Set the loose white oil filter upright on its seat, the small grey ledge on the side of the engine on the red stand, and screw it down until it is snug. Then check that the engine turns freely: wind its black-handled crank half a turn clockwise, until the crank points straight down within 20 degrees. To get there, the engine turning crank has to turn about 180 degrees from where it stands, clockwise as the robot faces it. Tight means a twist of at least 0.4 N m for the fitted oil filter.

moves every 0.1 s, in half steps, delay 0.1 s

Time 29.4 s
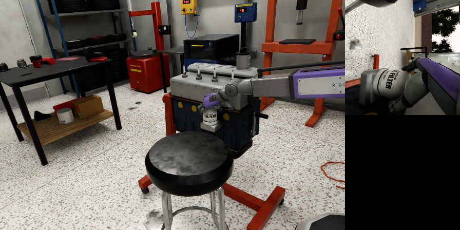C524 R538628539502577564400501502086t515497622i524597621m506598623r491531578l482532570e583583493

R502498501499478502500
hold
hold
hold
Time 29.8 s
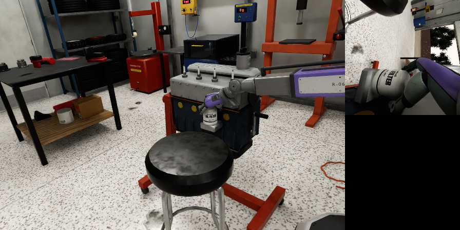C524 R538628540495577564400500492086t515497622i524597621m506598623r491531578l482532570e586583496

Rt500502500i500486502m500498500
Rt500506500m500495500
R501500498500502500500t500509500m500492500
Rt500510500i500496501m500490500
R503498499500502500500t500505500i500495501m500494500
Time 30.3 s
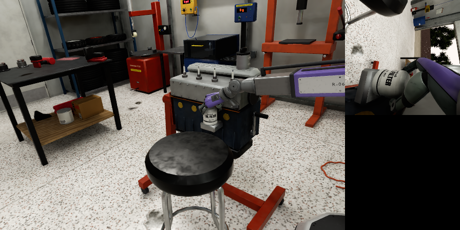C524 R538628539495577564400500493074t515502622i524588622m506593623r491531578l482532570e586583496

R501498498500506500500t501516500i499485501m500494500r500500498l501500499
R498500499500518500500t503534496i498475499m500484498r500499496l501499497
R498500499501534498500t504548489i497468497m499476496r500499496l501499496
R496500500501550498500t505548488m499478496r500499496l502499496
